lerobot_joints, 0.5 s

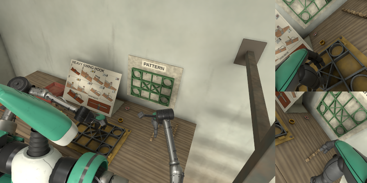R joints -16 85 63 116 93 -81 9, 488 -383 143, 0 0 -100, 97 24 0, 78, tips 15 0 124, 24 93 125, 6 94 125, -10 40 66, -22 39 59. L joints 137 16 -98 118 75 -78 95, 449 -85 74, 0 -1 -100, -98 18 -1, 25, tips 15 -27 124, 23 -67 125, 6 -66 125, -10 -40 65, -21 -39 58. Torso joints 100. Base. Camera -197 -429 851, 80 18 -57, 26 -96 6
{"right_j1.pos": -15.7, "right_j2.pos": 84.6, "right_j3.pos": 63.3, "right_j4.pos": 116.4, "right_j5.pos": 92.6, "right_j6.pos": -80.7, "right_j7.pos": 9.1, "right_grip.pos": 82, "right_thumb_x.pos": 15.1, "right_thumb_y.pos": 0.0, "right_thumb_z.pos": 124.5, "right_index_x.pos": 24.2, "right_index_y.pos": 93.2, "right_index_z.pos": 125.5, "right_middle_x.pos": 6.4, "right_middle_y.pos": 93.6, "right_middle_z.pos": 124.9, "right_ring_x.pos": -9.6, "right_ring_y.pos": 40.2, "right_ring_z.pos": 65.9, "right_little_x.pos": -21.6, "right_little_y.pos": 39.4, "right_little_z.pos": 59.3, "left_j1.pos": 137.3, "left_j2.pos": 16.5, "left_j3.pos": -98.5, "left_j4.pos": 118.2, "left_j5.pos": 75.5, "left_j6.pos": -77.7, "left_j7.pos": 95.3, "left_grip.pos": 26, "left_thumb_x.pos": 14.7, "left_thumb_y.pos": -26.9, "left_thumb_z.pos": 124.0, "left_index_x.pos": 23.5, "left_index_y.pos": -66.7, "left_index_z.pos": 125.1, "left_middle_x.pos": 6.0, "left_middle_y.pos": -66.4, "left_middle_z.pos": 124.8, "left_ring_x.pos": -9.9, "left_ring_y.pos": -40.5, "left_ring_z.pos": 64.6, "left_little_x.pos": -21.5, "left_little_y.pos": -39.1, "left_little_z.pos": 58.2, "t1.pos": 99.8, "forward.pos": 0.0, "left.pos": 0.0, "turn_left.pos": 0.0}

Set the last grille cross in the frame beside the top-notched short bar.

{"right_j1.pos": -15.9, "right_j2.pos": 84.5, "right_j3.pos": 63.1, "right_j4.pos": 116.4, "right_j5.pos": 92.5, "right_j6.pos": -80.4, "right_j7.pos": 9.1, "right_grip.pos": 82, "right_thumb_x.pos": 15.2, "right_thumb_y.pos": 0.2, "right_thumb_z.pos": 124.4, "right_index_x.pos": 24.2, "right_index_y.pos": 93.4, "right_index_z.pos": 125.4, "right_middle_x.pos": 6.0, "right_middle_y.pos": 93.0, "right_middle_z.pos": 124.9, "right_ring_x.pos": -9.6, "right_ring_y.pos": 40.1, "right_ring_z.pos": 65.8, "right_little_x.pos": -21.4, "right_little_y.pos": 39.4, "right_little_z.pos": 59.0, "left_j1.pos": 138.3, "left_j2.pos": 35.4, "left_j3.pos": -98.8, "left_j4.pos": 121.9, "left_j5.pos": 78.6, "left_j6.pos": -72.7, "left_j7.pos": 75.6, "left_grip.pos": 81, "left_thumb_x.pos": 14.7, "left_thumb_y.pos": -0.6, "left_thumb_z.pos": 124.1, "left_index_x.pos": 23.5, "left_index_y.pos": -93.6, "left_index_z.pos": 125.3, "left_middle_x.pos": 6.0, "left_middle_y.pos": -93.7, "left_middle_z.pos": 124.9, "left_ring_x.pos": -9.9, "left_ring_y.pos": -40.2, "left_ring_z.pos": 65.9, "left_little_x.pos": -21.2, "left_little_y.pos": -39.3, "left_little_z.pos": 58.7, "t1.pos": 101.1, "forward.pos": 0.0, "left.pos": 0.0, "turn_left.pos": 0.0}
